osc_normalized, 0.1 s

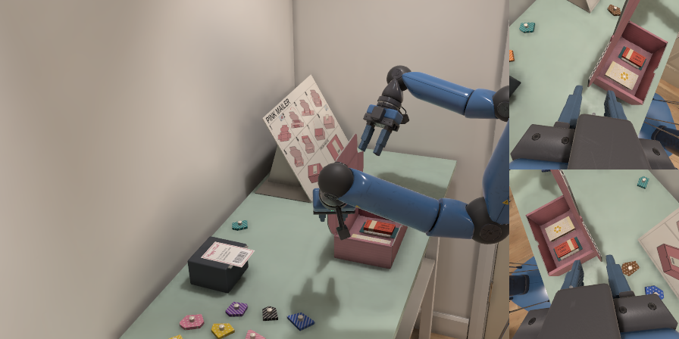R 629 -11 191, -2 65 -76, 100 2 -1, 39. L 502 326 177, 42 -49 -76, -76 -65 0, 38. Base. Camera -292 1345 964, 64 -62 -45, -71 -70 -6

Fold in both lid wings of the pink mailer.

[-0.003, 0.063, -0.076, 0.000, 0.000, 0.000, 0.17, 0.027, -0.032, -0.061, 0.000, 0.000, 0.000, 0.18, 0.000, 0.000, 0.000]
